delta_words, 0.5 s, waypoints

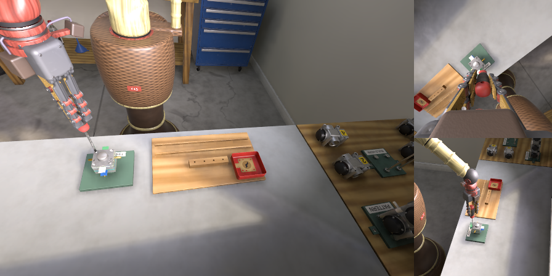R -270 354 327, 0 100 2, -89 -1 46, 30. Camera 601, 10 77 63, 99 -13 0

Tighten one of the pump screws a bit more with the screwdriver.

R right 1 up 4 away 1 ccw 7 close 9
